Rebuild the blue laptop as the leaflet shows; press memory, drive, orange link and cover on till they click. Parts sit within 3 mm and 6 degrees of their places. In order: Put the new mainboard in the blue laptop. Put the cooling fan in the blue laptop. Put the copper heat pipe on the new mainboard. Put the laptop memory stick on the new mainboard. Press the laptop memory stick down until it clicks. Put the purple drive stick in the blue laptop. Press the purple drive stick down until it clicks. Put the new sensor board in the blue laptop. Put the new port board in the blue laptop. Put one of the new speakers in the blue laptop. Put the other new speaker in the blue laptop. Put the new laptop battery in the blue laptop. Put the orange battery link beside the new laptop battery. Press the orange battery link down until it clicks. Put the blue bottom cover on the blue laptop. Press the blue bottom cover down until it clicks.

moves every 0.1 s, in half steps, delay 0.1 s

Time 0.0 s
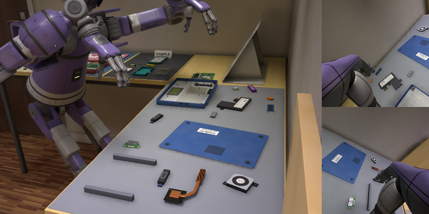C523 R459573479500600500578500438096t515488623i521606624m504606625r487607622e376558472 L534555568500600500422500562096t515512623i521394624m504394625r487393622e513547648

hold
Lm500502500
Li498500500m500519499r500511501
Li496500500m500544485r500542494
Li495500500m501555462r502564467
Lm502542456r503552448
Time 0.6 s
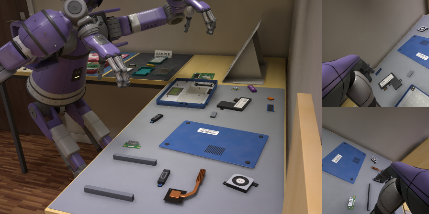C523 R459573479500600500578500438096t515488623i521606624m504606625r487607622e376558472 L534555568500600500422500562081t515512623i517394624m504438610r488436614e513547648

Li498500500m502519468r503524455
Lm501504487r501503475
Lm501501494r500500492
Li500501500m500500495r500500496
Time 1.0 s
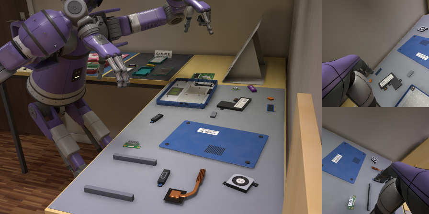C523 R459573479500600500578500438096t515488623i521606624m504606625r487607622e376558472 L534555568500600500422500562072t515512623i516395624m506456578r490460568e513547648

L501512518500498500500t500494501i500506501
L504528548500492500500t500489501i500511501m500500498
L508548580500488500500t500488501i500515498
L511562603500486500500t500489499i499514492
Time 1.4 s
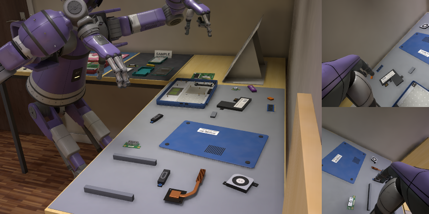C523 R459573479500600500578500438096t515488623i521606624m504606625r487607622e376558472 L535561577500600500419500558056t515502624i516407625m506456574r490460566e510550657

L511572610500484500500t500489494i500513485
L511574610500482500500t500487485i501511485
L511578607502484501500t500489484i501509491
L509580606502484501500t500491488i500504497
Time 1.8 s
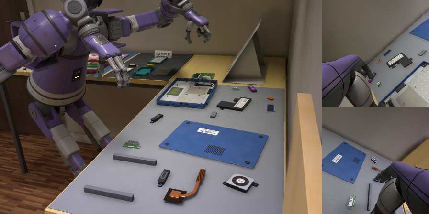C523 R459573479500600500578500438096t515488623i521606624m504606625r487607622e376558472 L537577601500600500412500548031t516486612i516423608m506456574r490460566e495555680

L510582604500484500500i500503499
L511584603500484500500e406496570
L511586600500484500500e414496553
L509588599500486500500t501496499i501504499m500500499r500500499e423498540
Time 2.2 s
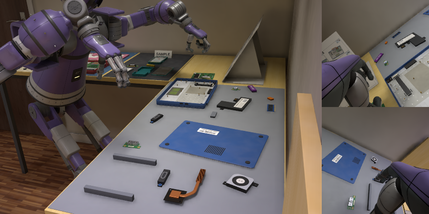C523 R459573479500600500578500438096t515488623i521606624m504606625r487607622e376558472 L539595623500600500407500537025t516482607i516426607m506456574r490460566e475554695

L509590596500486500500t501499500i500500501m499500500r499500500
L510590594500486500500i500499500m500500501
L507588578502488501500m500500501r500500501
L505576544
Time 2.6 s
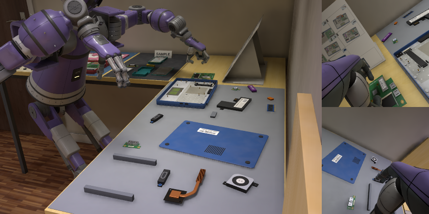C523 R459573479500600500578500438096t515488623i521606624m504606625r487607622e376558472 L541615642500600500404500528024t516480607i517426607m506456575r490460566e464553700

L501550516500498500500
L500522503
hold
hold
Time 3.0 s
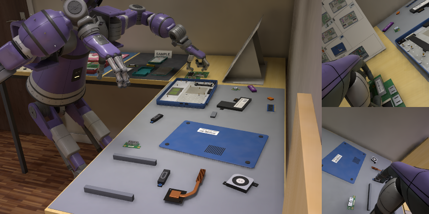C523 R459573479500600500578500438096t515488623i521606624m504606625r487607622e376558472 L541621644500600500404500527024t517480607i517426607m506456575r490460566e464553700

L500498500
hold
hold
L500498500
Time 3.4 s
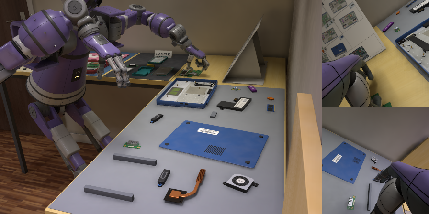C523 R459573479500600500578500438096t515488623i521606624m504606625r487607622e376558472 L541621644500600500404500527024t517480607i517426607m506456575r490460566e464553700

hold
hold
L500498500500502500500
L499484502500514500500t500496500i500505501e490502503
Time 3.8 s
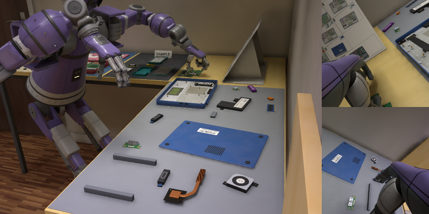C523 R459573479500600500578500438096t515488623i521606624m504606625r487607622e376558472 L541621644500600500404500528024t517480607i517426607m506456575r490460566e464553700

L496470505500528500500
L494476508500544500500t500496500i500504500
L492488511500558500500t501494498i501505497m500500498r500500499e488496503
L493496512500564500500t500501500i500500499m500500499e496512502
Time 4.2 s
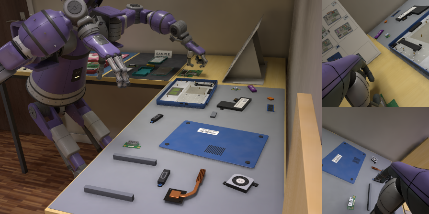C523 R459573479500600500578500438096t515488623i521606624m504606625r487607622e376558472 L540616646500600500417499555017t517476606i517431607m506456574r490460566e461552701

L493496512500566500500t500499499i500503499e502520501
L493496510498564499500t500502501i500498502m500500501e511524498
L493496510498564499500r500500501e522526494
L493498510500564500500
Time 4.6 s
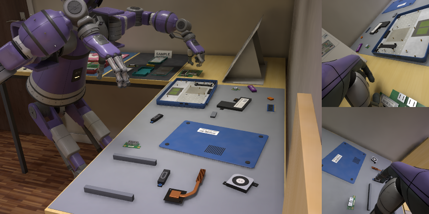C523 R459572479500600500578500438096t515488623i521606624m504606625r487607622e376558472 L538615648500600500451501587017t517476606i517431608m506456574r490460566e463556700

L492500511502566501500
L493500510500564500500
L492500511500566500500
L492500511500566500500
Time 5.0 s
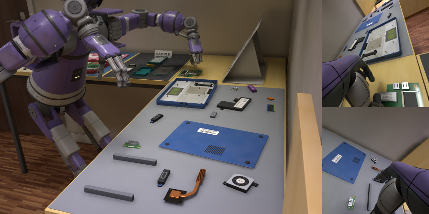C523 R459573479500600500578500438096t515488623i521606624m504606625r487607622e376558472 L537615650500600499497501600017t517476607i517431608m506456574r490460566e471559698

L493504510500560500500
L495522506502546501500
L496538505502528501500
L498530503501514498500
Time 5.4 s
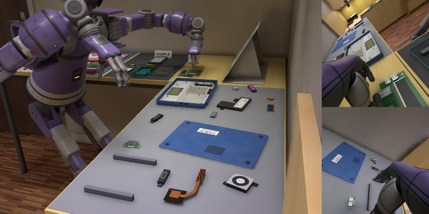C523 R459573479500600500578500438096t515488623i521606624m504606625r487607622e376558472 L535619652500600499532501595017t517476607i517431608m506456574r490460566e478559694

L499512502501504498500
hold
hold
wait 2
L498516499
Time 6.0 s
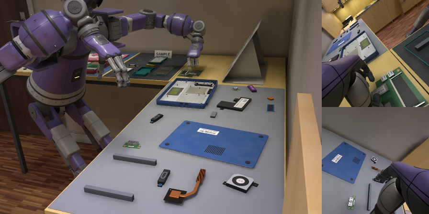C523 R459573479500600500578500438096t515488623i521606624m504606625r487607622e376558472 L535621652500600500533500594017t517476607i517431608m506456574r490460566e478559693

L497534498
L497540498
L500532497
L498518499
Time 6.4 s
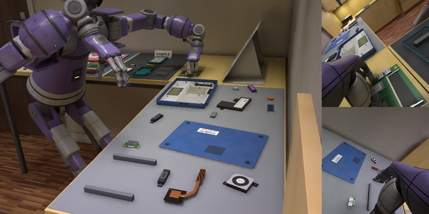C523 R459573479500600500578500438096t515488623i521606624m504606625r487607622e376558472 L535627652500600500533500594017t517476607i517431608m506456574r490460566e480559693

L500506500
hold
L500504500
Lt500500501
Lt500498501i500503500
Lt500495501i500505500
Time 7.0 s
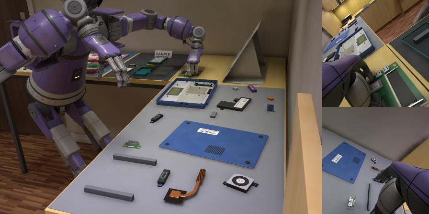C523 R459573479500600500578500438096t515488623i521606624m504606625r487607622e376558472 L535628651501600500533500594017t517476606i517431608m506456574r490460566e480559693

Li500505500
Lt501496500i501505499
Li501505500
Lt501499500i501505500
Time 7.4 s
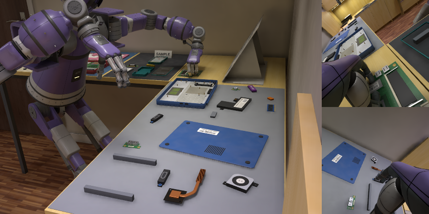C523 R459573479500600500578500438096t515488623i521606624m504606625r487607622e376558472 L535628651500600500533500594009t517471606i518436608m506456574r490460566e480559693

Lt500498500i499500500
Lt500497498i500503498r500500499
Lt501487494i502512493m500500497r500500497
Lt502480490i504520488
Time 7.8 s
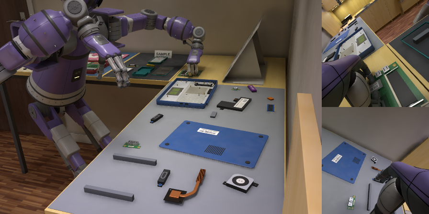C523 R459573479500600500578500438096t515488623i521606624m504606625r487607622e376558472 L535629651500600500533500594007t517469606i518438607m506456574r490460565e480559693

L500500500t503479488i505521486m500500497r500500497
L500494500t503477487i505523485m500500497r500500497
L500488500m500500497r500500497
L500478500m500500497r500500497
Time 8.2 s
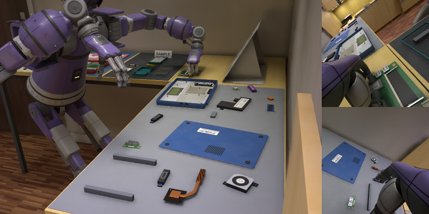C523 R459573479500600500578500438096t515488623i521606624m504606625r487607622e376558472 L535627652500600500533500594007t518469607i518439608m506456569r490460561e479559693

L500470500m500500497r500500497
L500460500
L500458500t501476485m500500497r500499497e494504505
L500472500
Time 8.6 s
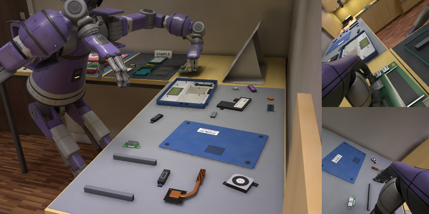C523 R459573479500600500578500438096t515488623i521606624m504606625r487607622e376558472 L535620651500600500533500594006t519469607i518439608m506456566r490460558e478559694

Lm500500497
Lt501477485i505523484m500499498r500499499
hold
hold
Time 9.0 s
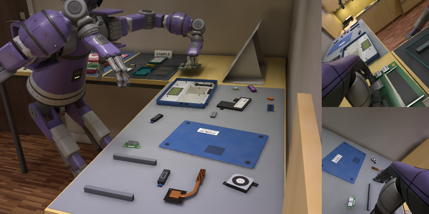C523 R459573479500600500578500438096t515488623i521606624m504606625r487607622e376558472 L535619652500600500533500594007t519469607i518439608m506455563r490458556e478559694

L500500500502500501500r500498499
L500496500
L500490500
L500484500
L500482500
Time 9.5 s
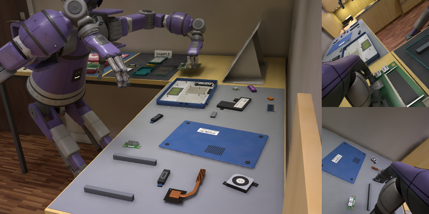C523 R459573479500600500578500438096t515488623i521606624m504606625r487607622e376558472 L535617652500600500533500594007t519469607i518439608m506455563r490456555e478559694

L500486500
hold
hold
hold
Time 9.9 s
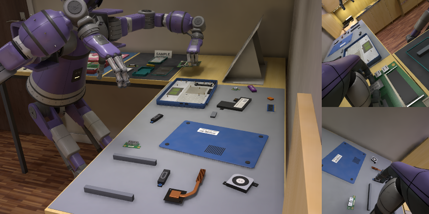C523 R459573479500600500578500438096t515488623i521606624m504606625r487607622e376558472 L535615652500600500533500594007t519469607i518439608m506455563r490456555e478559694

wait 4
B501499500
B502496500
B505492501
L500500497 B508487502
B511483502
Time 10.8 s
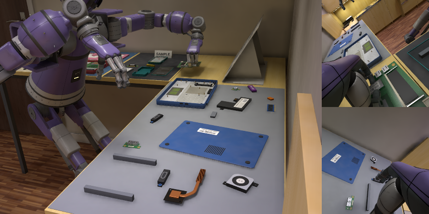C523 R459572476500600500578500438096t515488623i521606624m504606625r487607622e376558469 L534615649500600500533500594007t519469607i518439608m506455563r490456555e477559691

B514479502
B516476502
B518473503
B520470503
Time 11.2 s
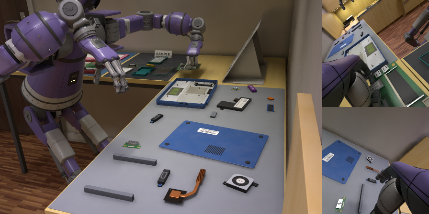C523 R459572465500600500579500438096t515488623i521606624m504606625r487607622e376558457 L533615637500600500532500595007t519469607i518439608m506455563r490456555e475559679

Lt500477485 B522467504
B523465504
B524463504
B524462504
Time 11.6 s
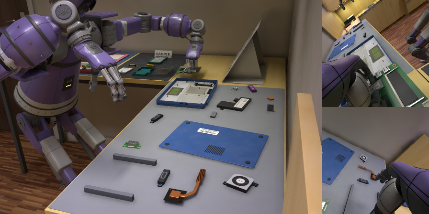C523 R459573447500600500580500439096t515488623i521606624m504606625r487607622e376558439 L531615621500600500531500595007t518469607i518438609m506455563r490456555e473559662

B525462504
B525462504
B525462504
B524462504
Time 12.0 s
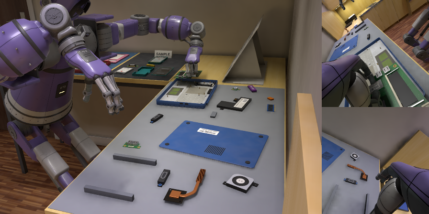C523 R459573429500600500580500440096t515488623i521606624m504606625r487607622e376558419 L529615603500600500530500595007t517469607i518438609m506455563r490456555e470559644

B524464504
B522466504
B520469503
B519471503
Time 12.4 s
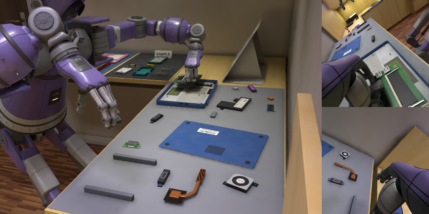C523 R459573412500600500581500441096t515488623i521606624m504606625r487607622e376558401 L527615587500600500529500596007t517469607i518438609m506455563r490456555e468559627

B517474503
B515477503
B512481502
B510485501
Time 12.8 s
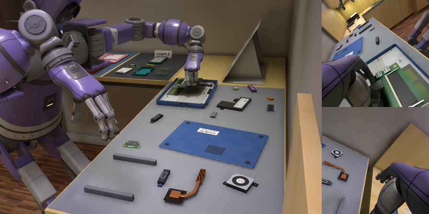C523 R460573400500600500581500442096t515488623i521606624m504606625r487607622e377558389 L526615576500600500528500596007t517469607i518438609m506455563r490456555e467559616

B507489501
B504494501
hold
hold
